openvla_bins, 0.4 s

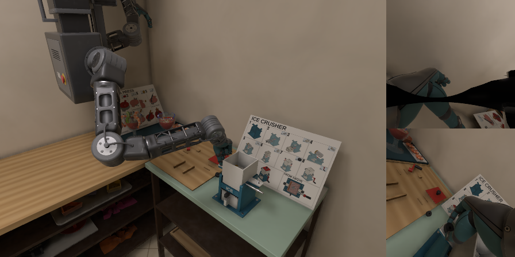R 125 138 965, 11 92 37, 46 -38 80, 9, tips 11 29 125, 19 64 125, 7 44 70, -10 41 62. L -339 -696 1516, 0 91 42, -77 27 -58, 96, tips 15 12 123, 21 -106 124, 4 -106 125, -13 -107 122. Base. Camera 1551, 0 -91 -42

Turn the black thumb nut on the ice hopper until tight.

128 128 128 128 128 128 41 127 115 130 125 141 131 128 128 128 128 128 128 128 128 128 128 128 128 255 128 128 128 128 128 128 128 128 128 128 128 128 128 128 128
